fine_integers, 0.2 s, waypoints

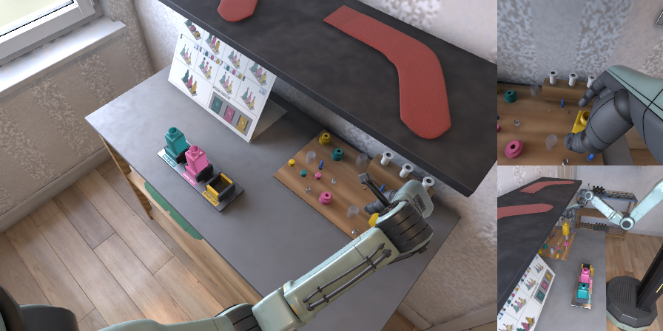R 712 53 148, 6 40 -92, 99 -12 1, 37, tips 19 17 149, 19 94 150, 8 53 90, -13 48 79. Base. Camera 237 -91 888, 30 46 -83, 83 -56 -1
71165,5341,14834,-21259,-18856,-4537,3708,1894,1736,14886,1944,9441,15028,820,5266,8951,-1344,4839,7926,0,0,0

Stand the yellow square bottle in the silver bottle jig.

73160,2566,14434,-21496,-18866,-4528,3759,1895,1802,14889,1945,9527,15028,821,5286,8831,-1342,4796,7871,-3,0,3
